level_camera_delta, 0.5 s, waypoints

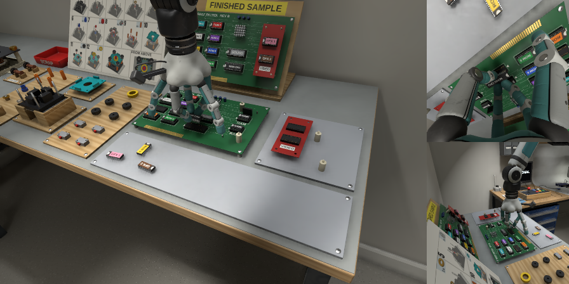R -77 354 535, -1 100 0, 45 0 89, 13, tips 0 -15 146, 90 -29 145, 8 12 146, -8 12 146, -89 -29 145. Camera 406, -5 64 77, 100 7 0

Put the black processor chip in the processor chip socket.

R506516502500500499487t500507496i500500500m497495497r503494496l500500500
